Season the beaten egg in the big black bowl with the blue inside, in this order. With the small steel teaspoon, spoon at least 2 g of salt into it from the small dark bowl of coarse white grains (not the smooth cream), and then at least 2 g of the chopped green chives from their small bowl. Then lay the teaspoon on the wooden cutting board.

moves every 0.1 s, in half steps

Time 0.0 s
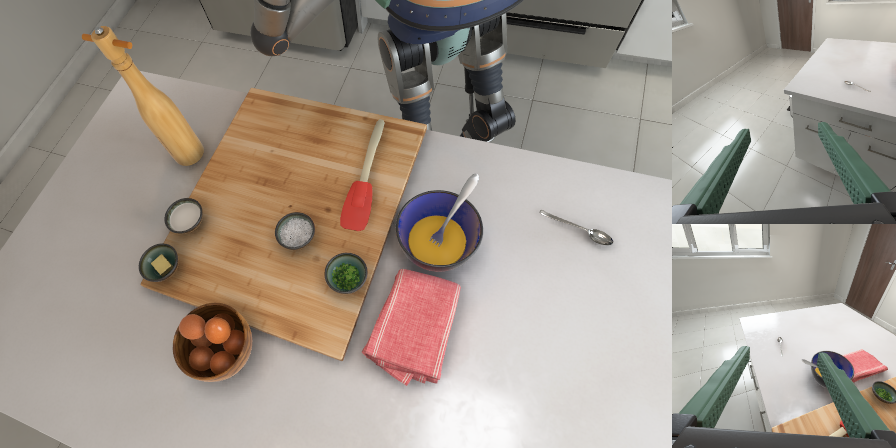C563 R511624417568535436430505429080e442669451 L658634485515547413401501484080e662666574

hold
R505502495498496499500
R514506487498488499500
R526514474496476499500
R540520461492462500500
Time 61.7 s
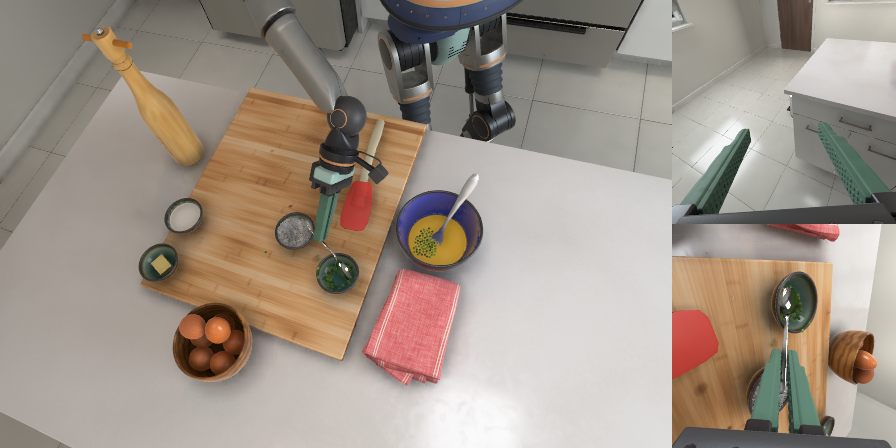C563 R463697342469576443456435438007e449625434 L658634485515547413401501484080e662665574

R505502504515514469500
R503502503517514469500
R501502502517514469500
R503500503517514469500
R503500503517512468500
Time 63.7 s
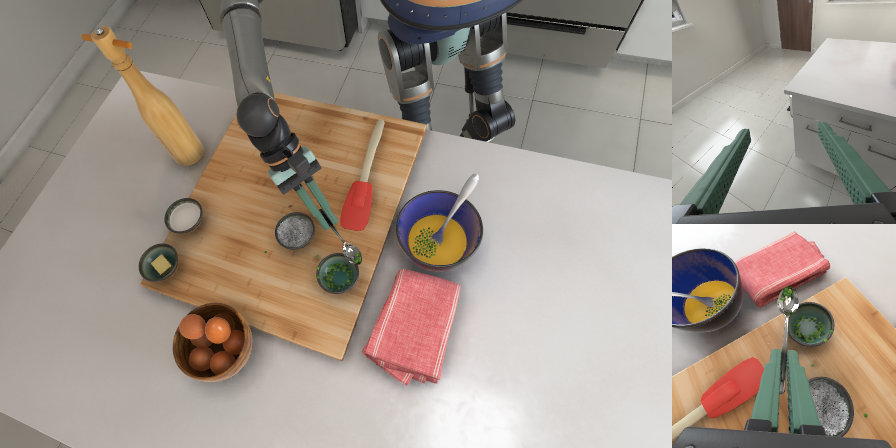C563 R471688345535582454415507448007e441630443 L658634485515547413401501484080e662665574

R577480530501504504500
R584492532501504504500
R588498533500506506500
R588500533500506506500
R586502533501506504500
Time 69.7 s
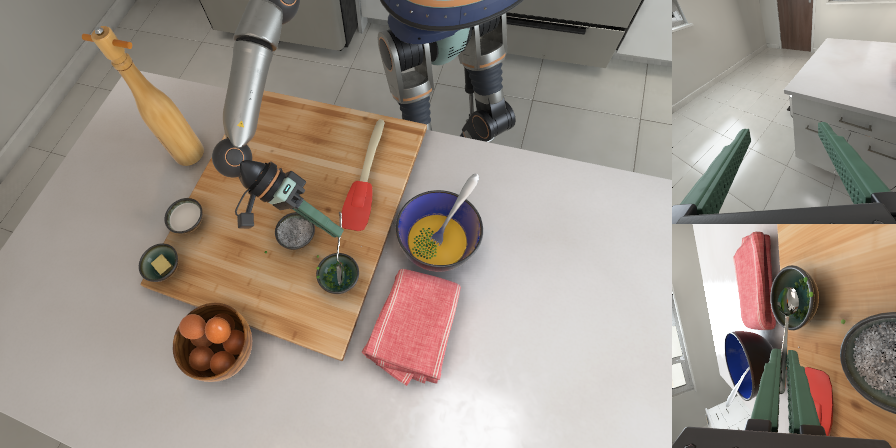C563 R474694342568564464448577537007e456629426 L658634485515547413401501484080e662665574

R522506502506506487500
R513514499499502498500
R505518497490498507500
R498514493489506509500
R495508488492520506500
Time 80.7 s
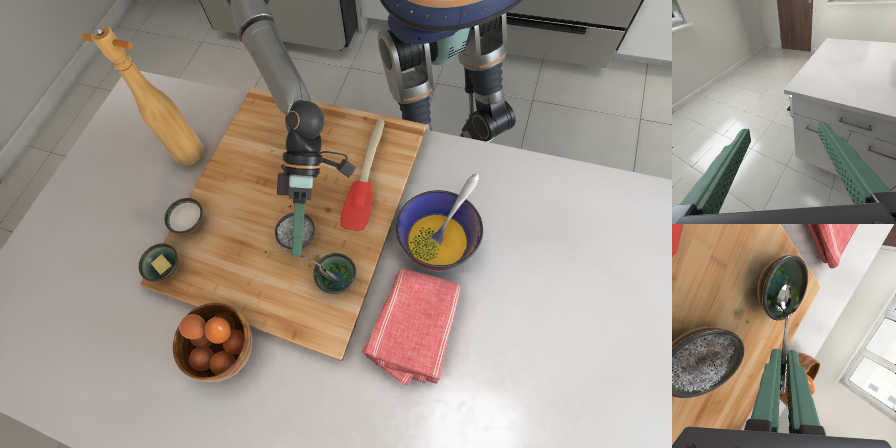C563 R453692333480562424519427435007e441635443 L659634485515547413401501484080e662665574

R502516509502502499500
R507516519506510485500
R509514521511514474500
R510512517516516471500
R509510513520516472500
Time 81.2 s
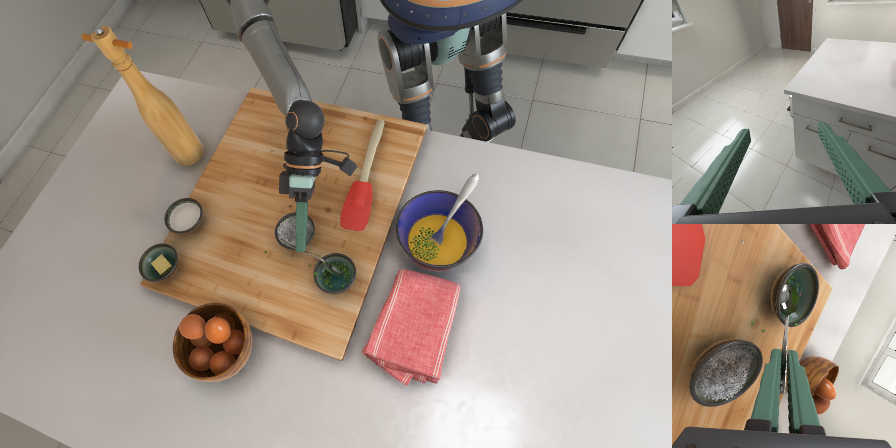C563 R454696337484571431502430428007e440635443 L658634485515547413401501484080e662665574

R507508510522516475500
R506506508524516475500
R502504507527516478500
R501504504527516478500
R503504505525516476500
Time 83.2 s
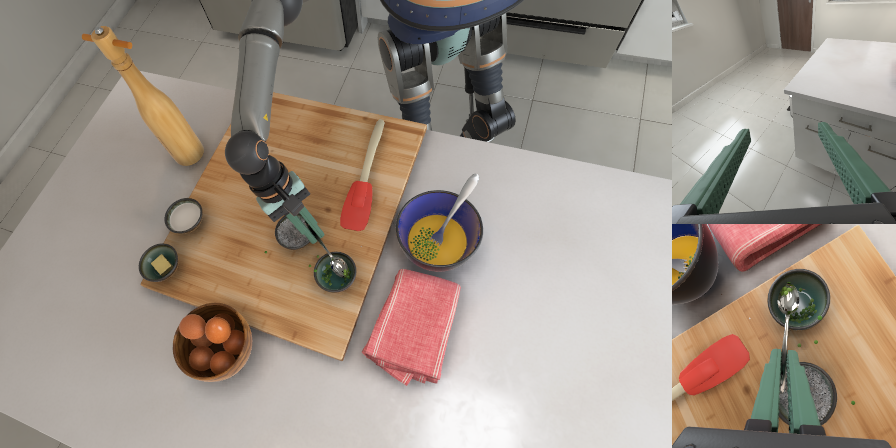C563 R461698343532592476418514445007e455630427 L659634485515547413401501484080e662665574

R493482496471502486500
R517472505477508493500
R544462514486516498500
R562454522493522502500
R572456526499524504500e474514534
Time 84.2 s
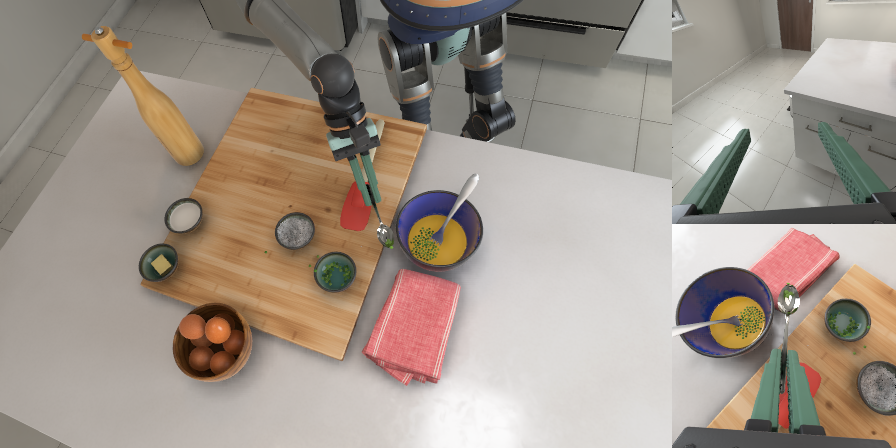C563 R493685353516586451403504477007e443625441 L658634485515547413401501484080e662665574

R597504532503530505500e565428452
R596504529503530503500e579434449
R588504527501528502500e584442453
R567502519501522502500e568460465
R542500512500514500500
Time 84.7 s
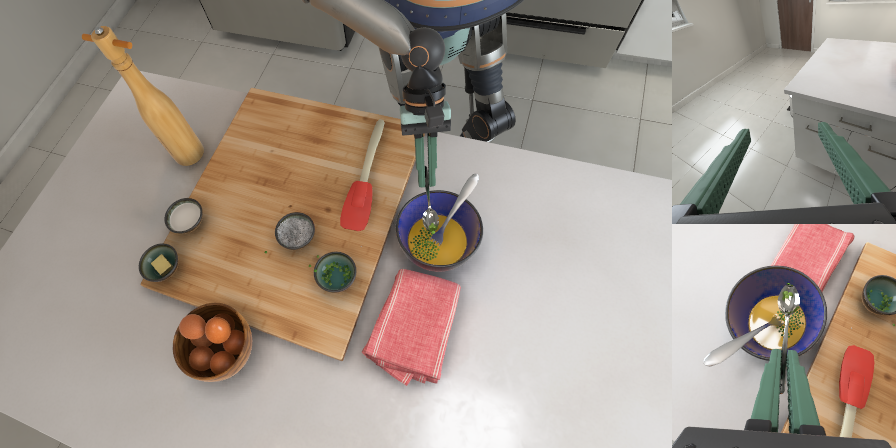C563 R517686360499587450400500502007e463609429 L659634485515547413401501483080e662665574

R519500505
R506500502500502500500
hold
hold
hold
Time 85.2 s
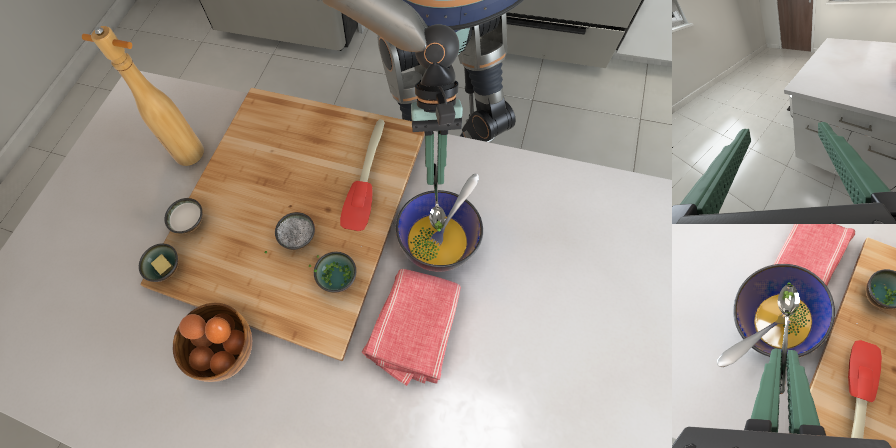C563 R519686360498587450400500505007e466607428 L659634485515547413401501484080e662665574

hold
hold
R498498499
hold
hold
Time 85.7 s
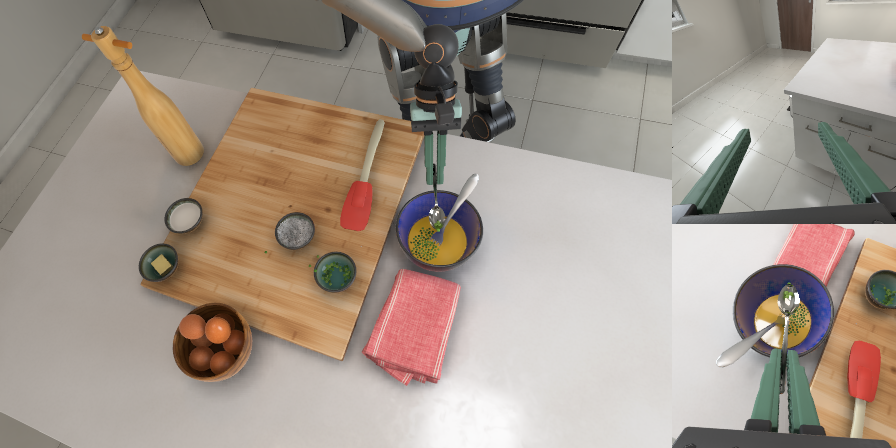C563 R519685360498587450400500505007e465608428 L658634485515547413401501484080e662665574

hold
R500500500502502494500
R502500501506502487500
R502502499511504474500
R502502499515506463500
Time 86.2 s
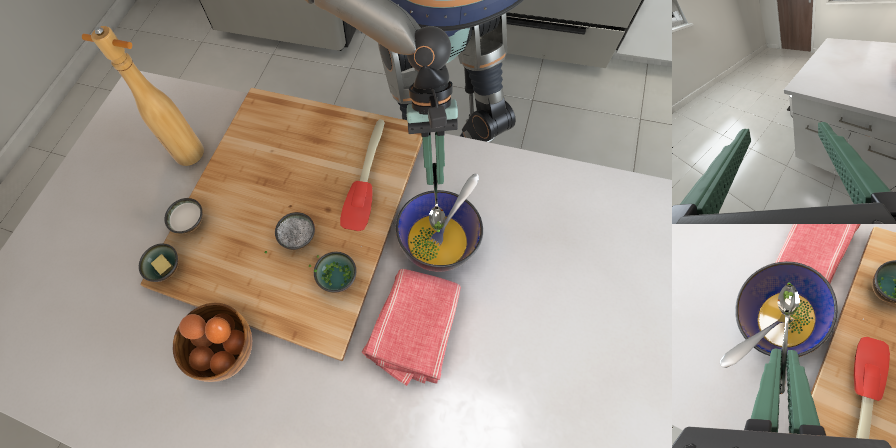C563 R519686360506589454401510507007e462610429 L659634485515547413401501484080e662665574

R504504499518506457500
R504502499519506454500
R502502499518508451500
R501500498518512451500
R503496497515516452500
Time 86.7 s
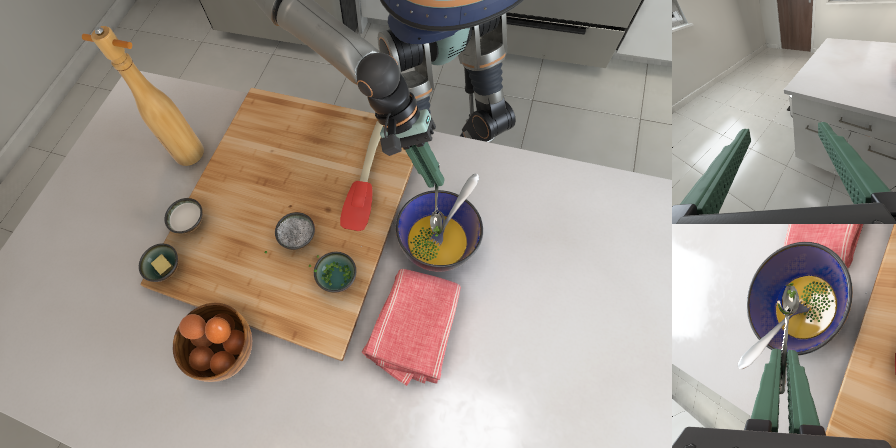C563 R520687360541585467415549519007e450623434 L658634485515547413401501484080e662666574

R505494495515518452500
R505492495515520452500
R503494497515522452500
R503492497513522454500e479526521
R501492496513520454500e485520517
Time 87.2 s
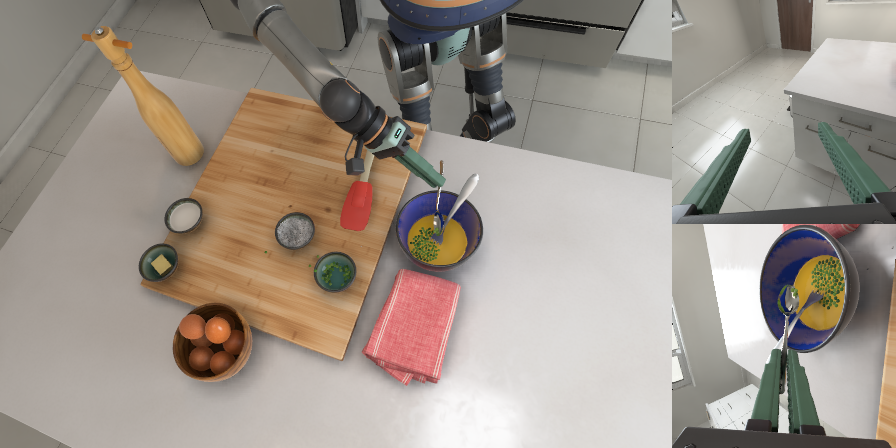C563 R521685359569564466449576541007e443632439 L658634485515547413401501484080e662665574

R500492494512520456500e487518515
R499496496513518462500
R499496498510512472500
R499496498505508481500
hold
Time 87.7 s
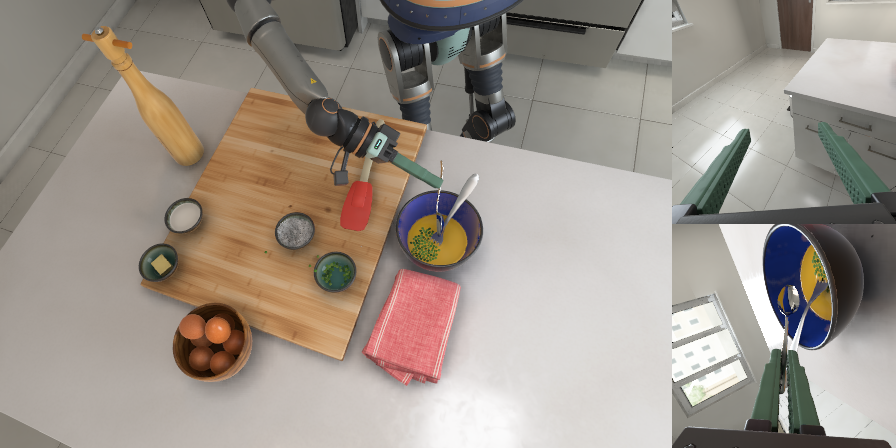C563 R520684358580544460481583553007e441636442 L658634485515547413401501484080e662665574

R500498500
R498490501500496506500
R492478500498492514500
R482464497496486528500
R469460493495482540500
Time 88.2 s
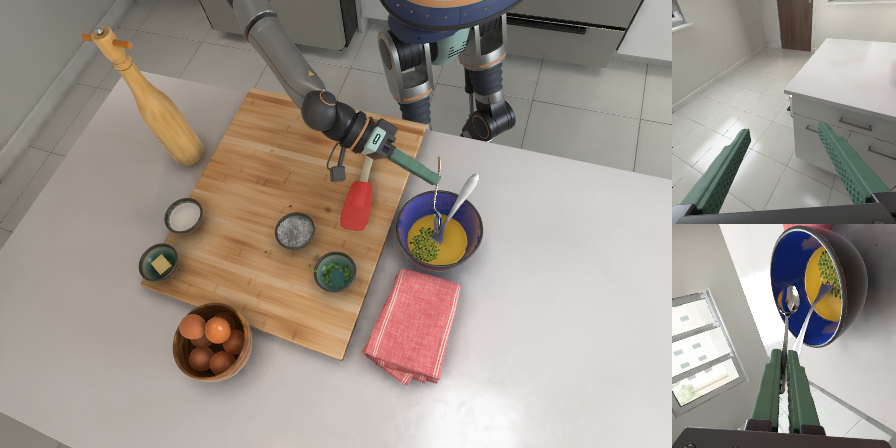C563 R518679358578552464470581551007e441634442 L658634485515547413401501484080e662665574

R453474489492478550500
R444492486491476556500
R438502485490474557500
R438508485493474556500
R437512486493474556500
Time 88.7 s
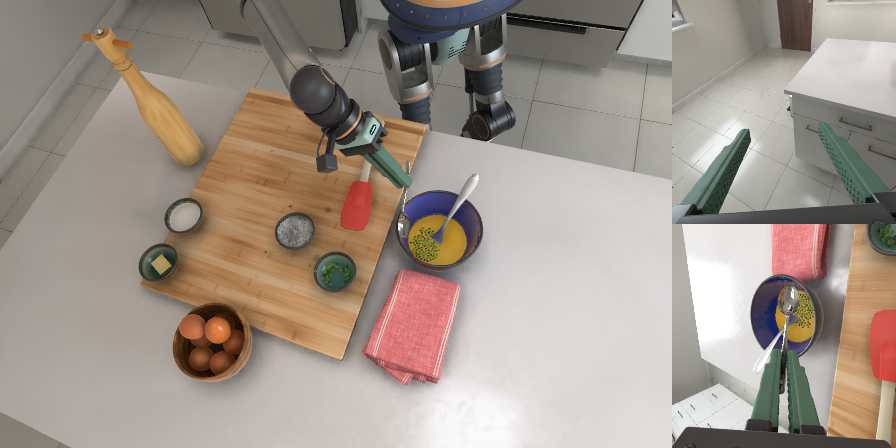C563 R503676354551582474425557533007e448621437 L658634485515547413401501484080e662665574

R437514486492472558500e533466478
R437516486490474557500
R436520484490474557500
R436522484493474556500
R436526484493474556500
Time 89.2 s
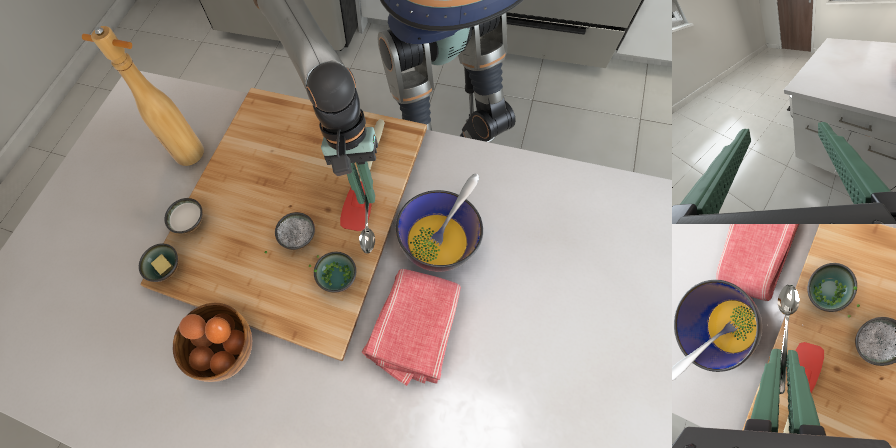C563 R486680351508597475401510508007e456613432 L658634485515547413401501484080e662665574

R436528484491474556500
R436530484491472556500
R436530484493472556500
R442530486494474557500
R461526485501476556500
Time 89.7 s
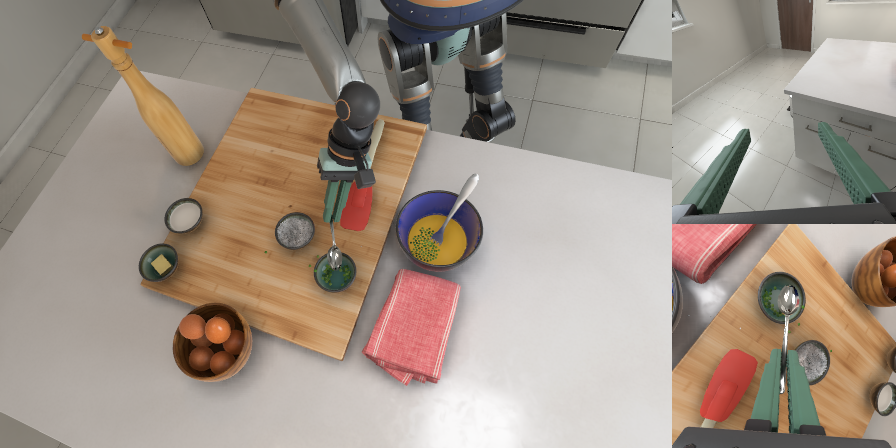C563 R468688346465587466411457484007e464609428 L658634485515547413401501484080e662665574

R482524484508478554500
R496520484513482551500e573516456
R504518487512484545500e557532460
R505512489510490532500e537530473
R504508493505494520500e523520484
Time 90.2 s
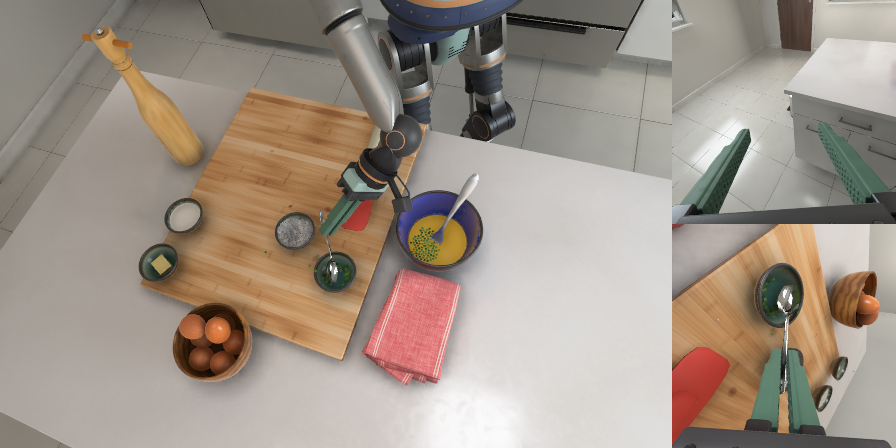C563 R467693343436569466441427466007e480613418 L658634485515547413401501484080e662665574

R502504499501496511500e510510493
hold
R500500500
hold
R498500499502500501500
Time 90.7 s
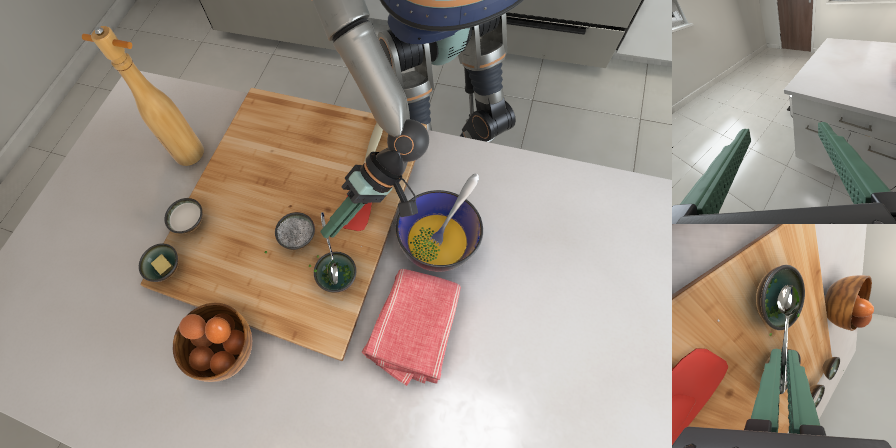C563 R467694342433566465445425464007e481615417 L658634485515547413401501484080e662665574

R493496502505498505500
R491494504507496510500e498504499
R488498505509494513500e494510498
R484504504507494512500e495512496
R492512500497498503500e494508498
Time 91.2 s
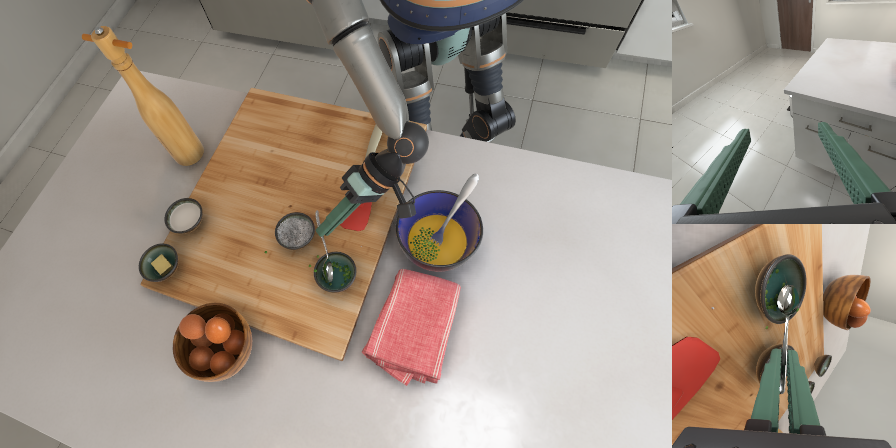C563 R465693343429562466453423457007e481616416 L658634485515547413401501484080e662665574

R499516498490502493500
R504514493489492489500
R508508488492478492500
R505502489495468496500
R500500494498464499500
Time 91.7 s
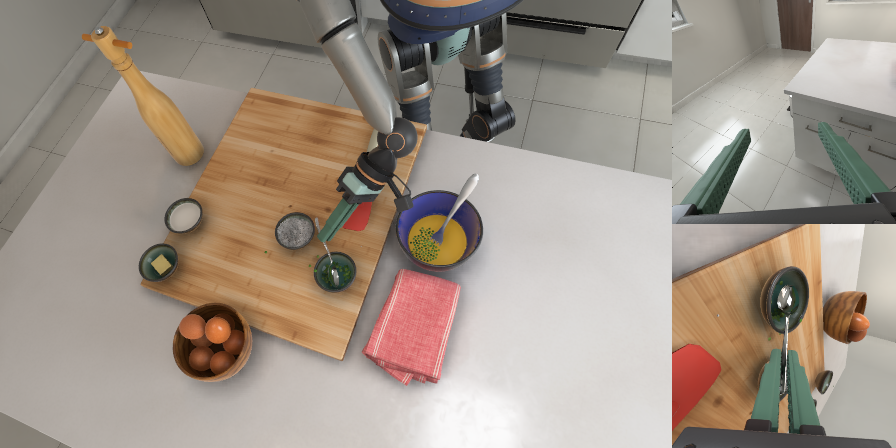C563 R465696341438563453454422457007e474615419 L658634485515547413401501484080e662665574

R497500497502464494500
R496500501505468489500e449488533
R499500504509480482500
R502500507514494473500
R505500505515504469500
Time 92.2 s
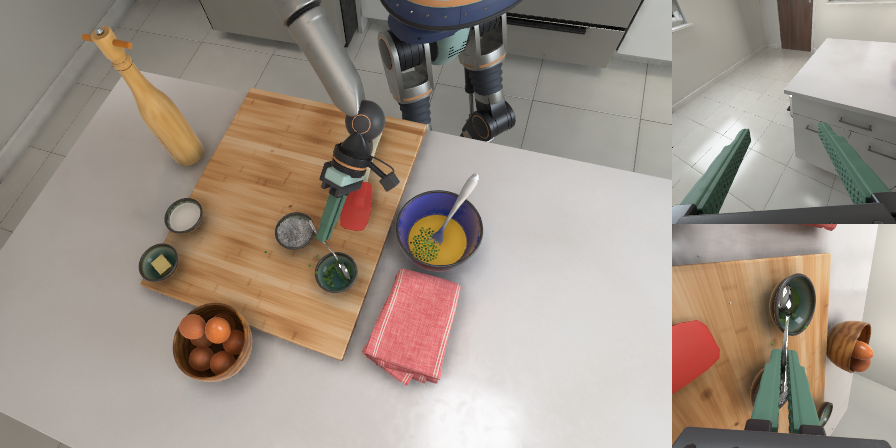C563 R464696342459573445455431442007e462613427 L659634485515547413401501484080e662666574

R505500505516508467500
R503500505516512467500
R503500505515514469500
R501502504515514469500
R501502502513512468500
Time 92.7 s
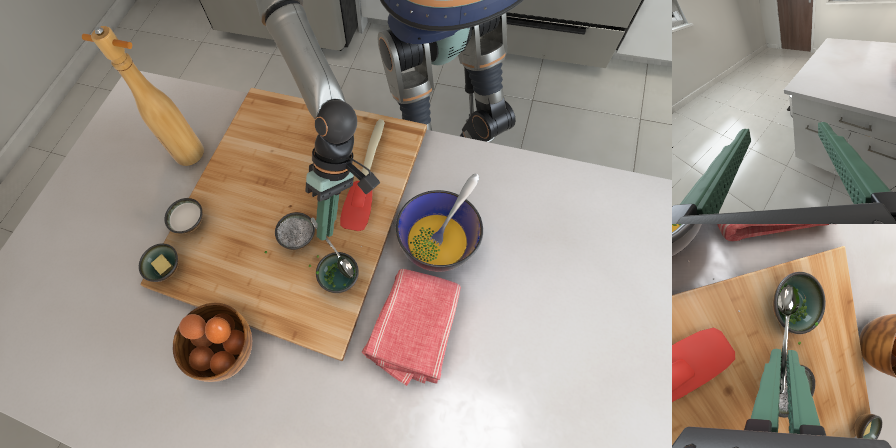C563 R465697343479589460432457441007e456617430 L659634485515547413401501484080e662665574

R502500501514512466500
R501500502516512467500
R501500502515512469500
R501502502513512468500
R502504501512512466500
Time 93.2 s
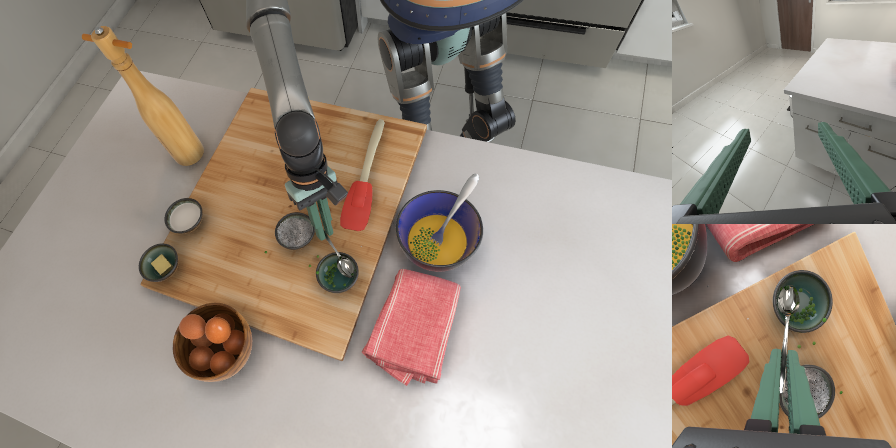C563 R466697344504596473417488446007e455622429 L659634485515547413401501484080e662665574

R500504500512510466500
R496502501507508467500
R494498498500508471500e494514500
R492494498490506476500
R491486495482502482500
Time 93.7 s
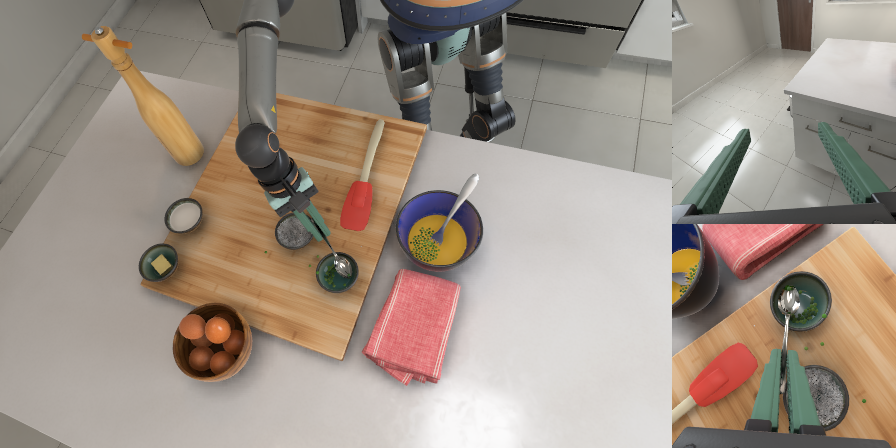C563 R465697343529592473413514452007e453627429 L658634485515547413401501484080e662665574

R492482498477500487500e458502544
R502476501473502492500
R528466510480504498500
R551460519491508502500
R564462522499510504500
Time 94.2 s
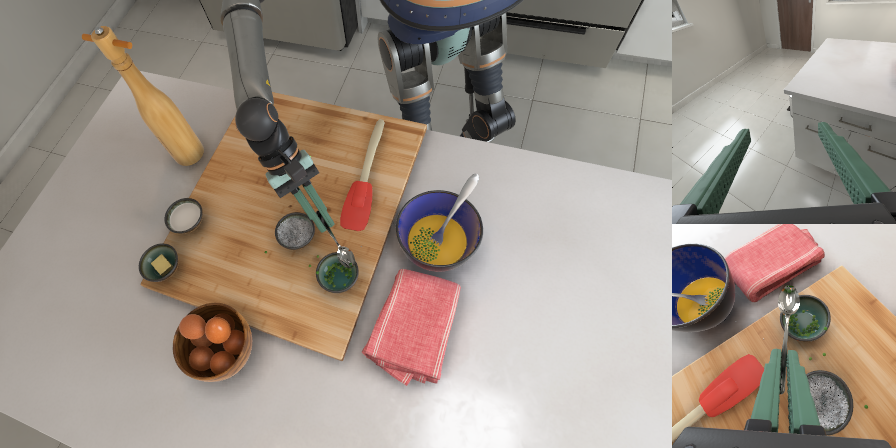C563 R469690345533584456412510453007e442629441 L658634485515547413401501484080e662665574

R572470526502510507500
R581482529502510507500
R590492534501510504500
R592498534501510504500e522456489
R590500534501512504500e535446481
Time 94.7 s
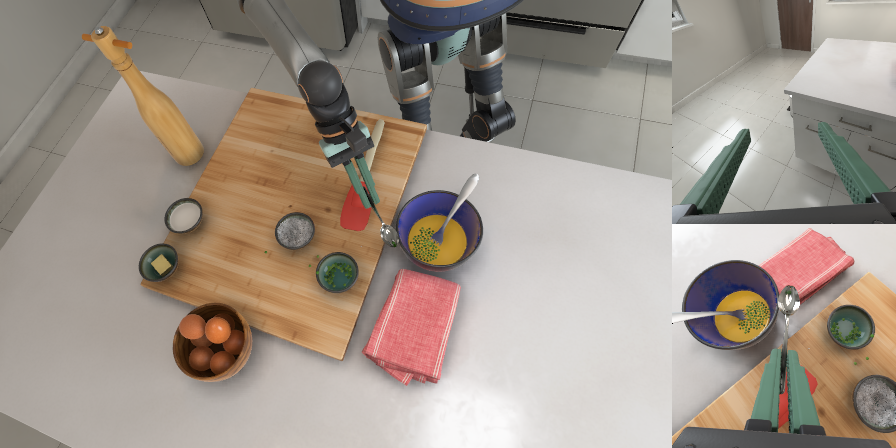C563 R492685353524586454408505462007e444620442 L658634485515547413401501484080e662665574

R590502534503512505500e547438474
R584502532503510505500e554442472
R564502522501508504500
R540502513499506502500
R519500507
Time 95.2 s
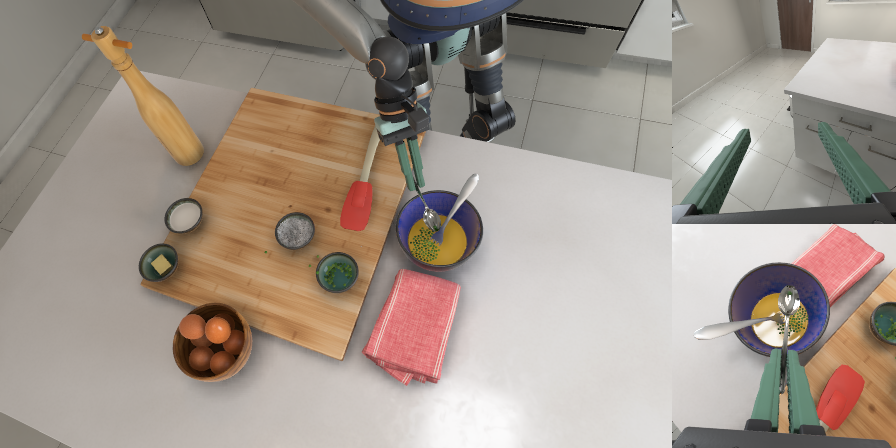C563 R511686359515587453405500470007e457606436 L659634485515547413401501484080e662665574

R505498504
hold
hold
hold
hold
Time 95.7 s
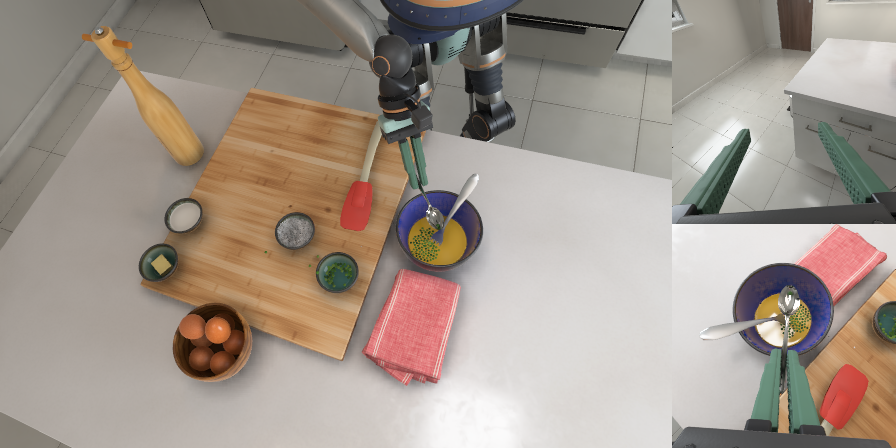C563 R512685359516587453405501470007e457606436 L659634485515547413401501484080e662665574

R489494495499498504500
R472488490498494508500
R447486481498488514500
R421486471496482522500
R400488464496478528500
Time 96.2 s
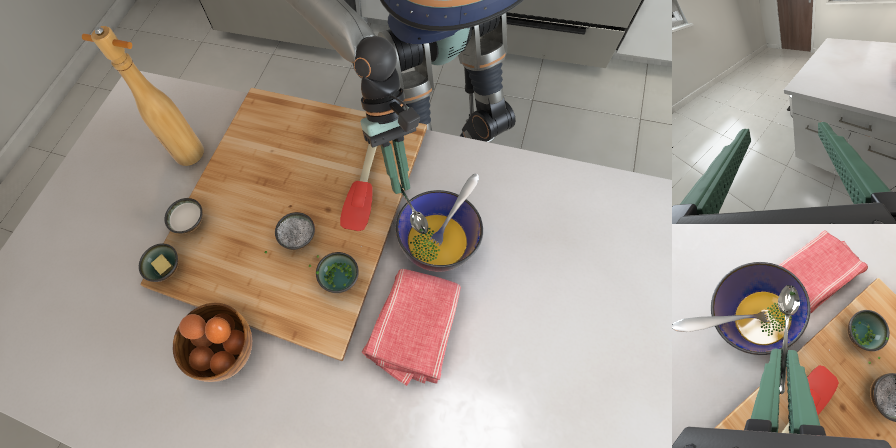C563 R501683356511587453408490462007e453608438 L658634485515547413401501484080e662665574

R389494460495476532500
R383504457493474533500
R380514454492472535500
R381526452494472538500
R388536454494472538500
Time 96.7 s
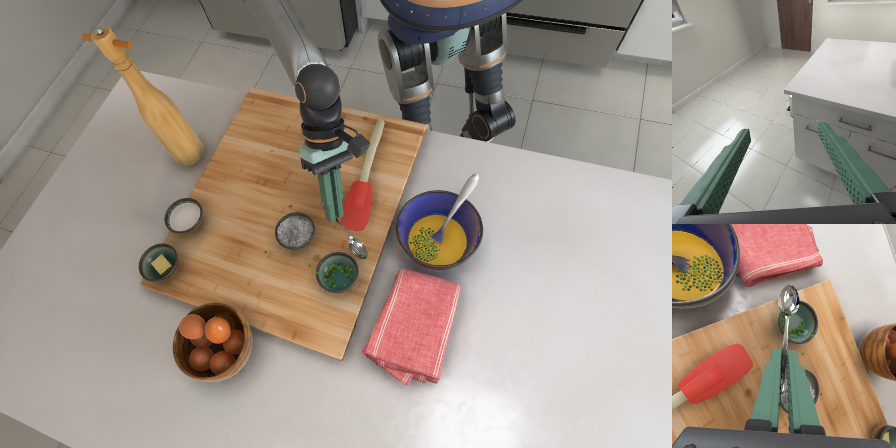C563 R469685344495586450428462442007e448615440 L658634485515547413401501484080e662666574

R421534463489474545500
R459532476485476554500e522490479
R494524486483480553500
R511520491485482548500
R514514494488488534500
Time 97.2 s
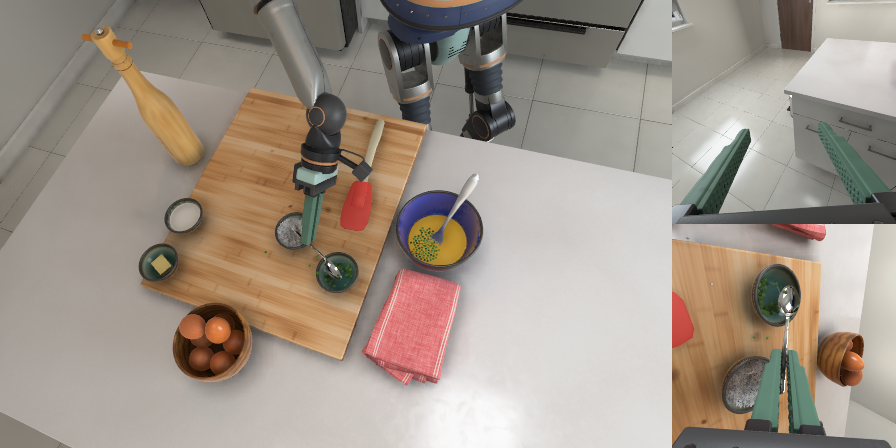C563 R458692338470572437466431437007e455613433 L659634485515547413401501484080e662665574

R509508496492492521500
R504502499495496509500
hold
hold
hold
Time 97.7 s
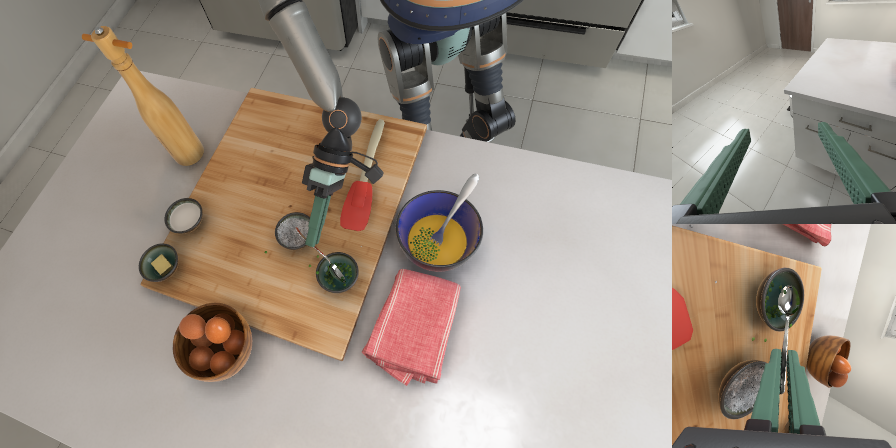C563 R460693338466566434475425438007e457613432 L659634485515547413401501484080e662665574

hold
R500500500
R498500499499500502500
R496498499500498506500
R492496498503494513500
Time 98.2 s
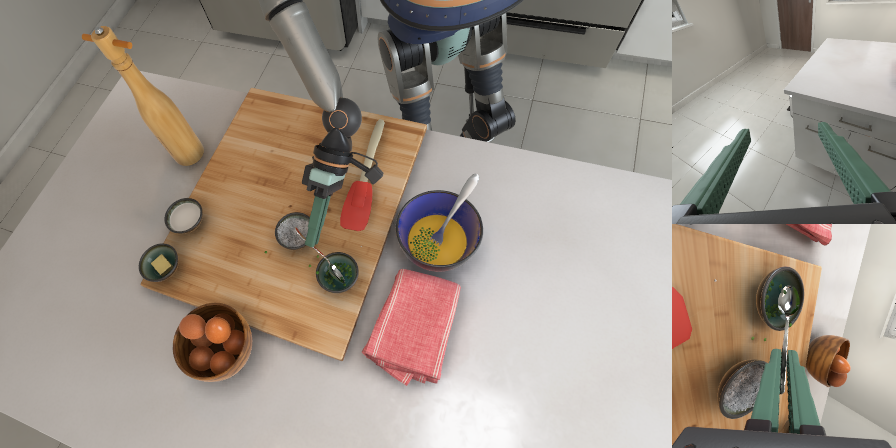C563 R459693338465566433477425438007e457613431 L658634485515547413401501484080e662665574

R487494496505490526500
R483492495505488533500
R487498496505490526500
R492508498502494515500
R501516504500500500500
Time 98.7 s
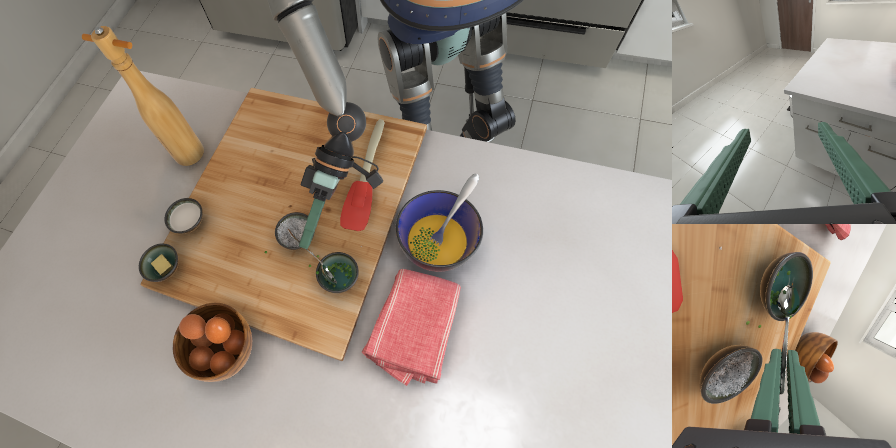C563 R456693337457560433499425434007e461611428 L659634485515547413401501484080e662665574

R509516513498506485500
R516518517499510473500
R521516514500514469500
R518512511507514469500
R514508510513514470500
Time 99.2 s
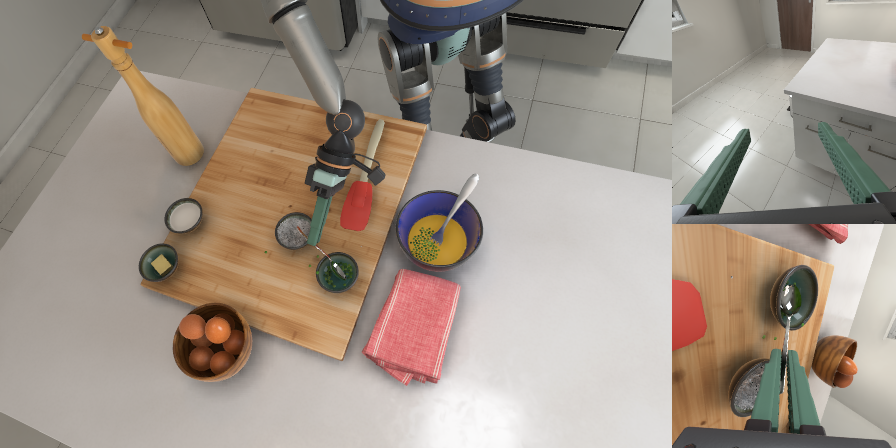C563 R460697340465569437476428435007e457613431 L659634485515547413401501484080e662665574

R510506507515514469500
R507504504514514471500
R505502504516514471500
R505502504516514471500
R503504503516514471500
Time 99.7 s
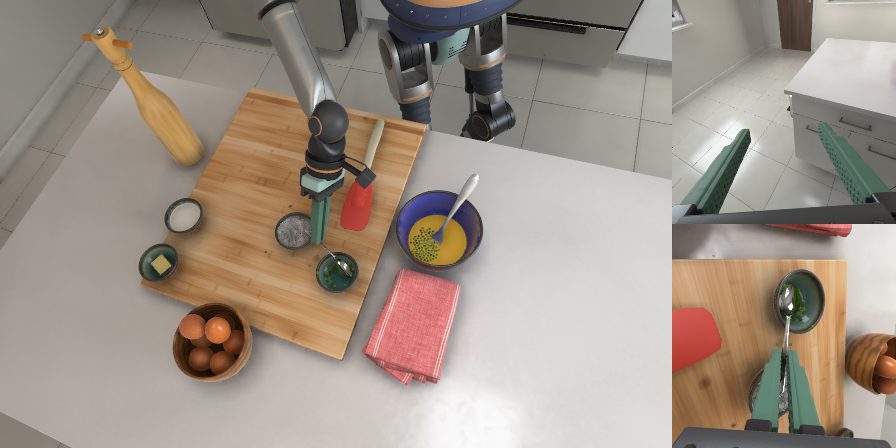C563 R462698341479585452449448431007e455615432 L659634485515547413401501484080e662666574

R503502503517512469500
R503502503519512470500
R502500501518512472500
R502500501518512472500
R503500503517512469500
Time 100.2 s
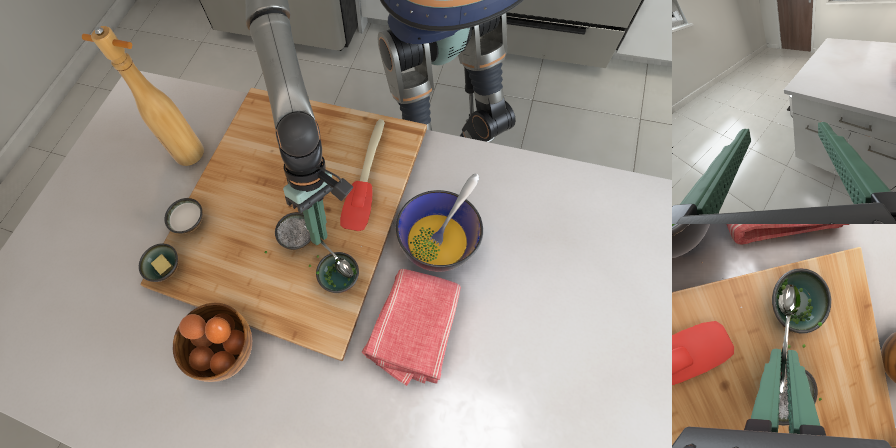C563 R463698342499595468430477432007e455621429 L659634485515547413401501484080e662666574

R501502502517512469500
R500504500517510469500
R500504500514508473500
R501508504513508477500e528516475
R499504502510508478500e541504472
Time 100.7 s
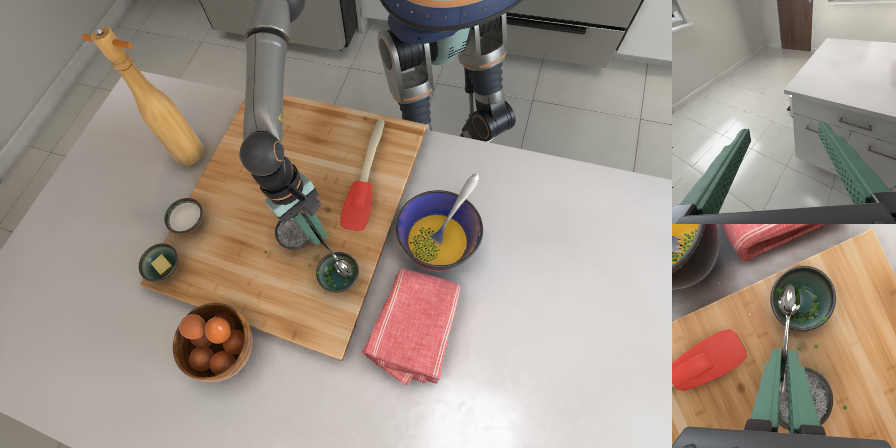C563 R463700343523595480422506438007e460627424 L658634485515547413401501484080e662666574

R495496496500506479500e526500480
R490490493489504478500e506496493
R488486492481502480500e479488515
R491480493475502485500
R508476502477504492500
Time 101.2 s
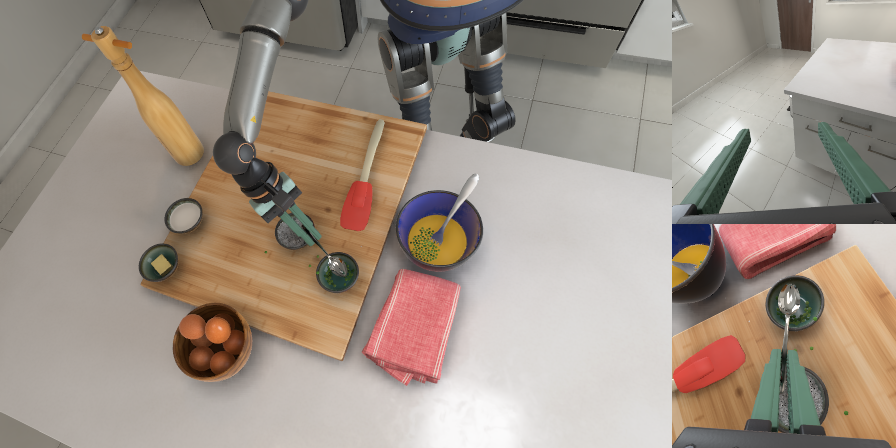C563 R460697341538587469422513439007e459625425 L658633485515547413401501484080e662665574

R529468508483506495500
R550460516492510500500
R562460524499512504500
R571466528501514504500
R576476532501516504500
